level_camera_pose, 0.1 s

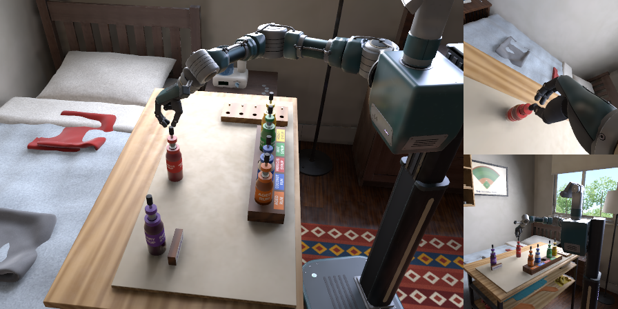R -177 696 1012, 0 100 0, -97 0 24, 8, tips 16 38 123, 25 61 125, 7 59 124, -9 40 61, -21 39 55. Base. Camera 934, 1 63 78, 100 -2 0
R456674503500600500403500524008t500500500i500500500m500500500r500500500l500500500 B500500500

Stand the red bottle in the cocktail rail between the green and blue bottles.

R456673503500600500403500524039t499482502i499513500m499515501r500500504l501499504
